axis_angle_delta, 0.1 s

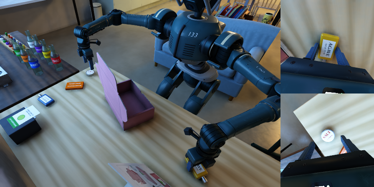R 520 -384 77, -1 -2 -100, 2 100 -2, 86. L 462 445 17, 0 1 -100, -95 31 0, 55. Base. Camera 824 527 671, -46 -57 -68, -79 61 2

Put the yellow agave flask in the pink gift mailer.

right position: 0.0 0.0 0.0
left gripper: 4.6
base: 0.0 0.0 0.0
